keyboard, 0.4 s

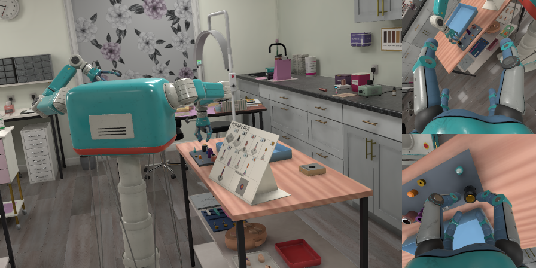R -34 573 2393, 0 100 1, 83 0 55, 42, tips 0 -28 123, 27 0 123, 0 27 123, -27 0 123. L -502 225 2321, 76 64 -8, 1 -14 -99, 126, tips 0 73 123, 73 0 123, 0 -73 123, -73 0 123. Base. Camera 658, -2 22 97, 100 9 0

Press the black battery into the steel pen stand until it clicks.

R> f5 w2
